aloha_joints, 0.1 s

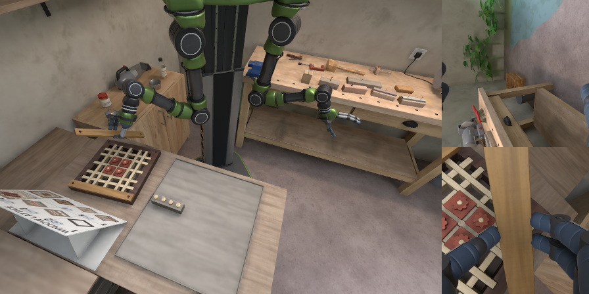R joints 88 -10 143 28 -103 79, 116 -601 191, -18 -64 -75, -94 -12 32, 27, tips 0 -23 145, 12 22 146, -12 22 147. L joints 43 -14 132 0 -92 0, 401 521 148, 66 62 -42, -30 -28 -91, 126, tips 0 75 145, 12 -74 147, -12 -74 147. Torso joints 662. Base. Camera 915 -400 882, -61 25 -75, 34 94 4
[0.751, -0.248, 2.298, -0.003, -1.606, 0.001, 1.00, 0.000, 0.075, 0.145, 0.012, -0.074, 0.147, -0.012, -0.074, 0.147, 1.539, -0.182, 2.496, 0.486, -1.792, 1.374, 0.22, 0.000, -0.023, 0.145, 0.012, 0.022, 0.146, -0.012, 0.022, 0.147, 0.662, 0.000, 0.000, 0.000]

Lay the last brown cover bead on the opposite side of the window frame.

[0.751, -0.248, 2.298, -0.003, -1.606, 0.002, 1.00, 0.000, 0.075, 0.145, 0.012, -0.074, 0.147, -0.012, -0.074, 0.147, 1.593, -0.106, 2.481, 0.527, -1.882, 1.658, 0.10, 0.000, -0.005, 0.140, 0.012, 0.007, 0.142, -0.012, 0.007, 0.142, 0.662, 0.000, 0.000, 0.000]
